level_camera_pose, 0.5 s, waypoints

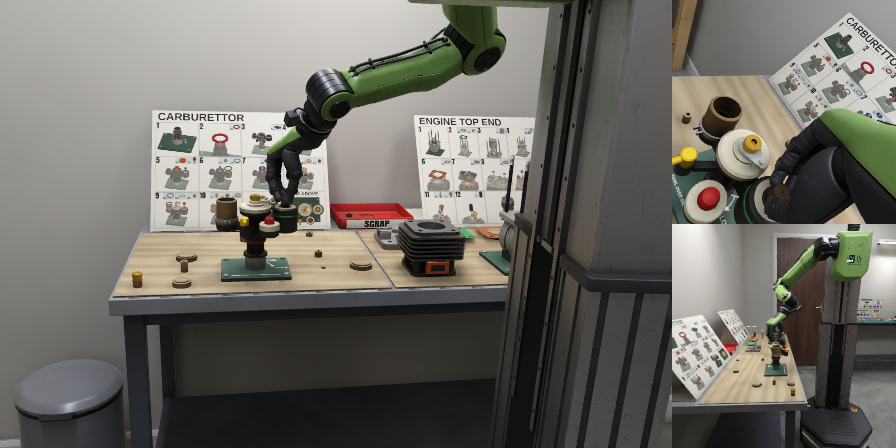R -86 266 1123, 1 100 0, -66 0 75, 9, tips 18 34 124, 23 57 124, 6 58 123, -10 40 60. Base. Camera 414, 1 27 96, 100 -4 0
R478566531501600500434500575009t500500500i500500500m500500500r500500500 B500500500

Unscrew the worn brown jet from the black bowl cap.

R478567531500600501400500501000t499504499i500498500r500500498
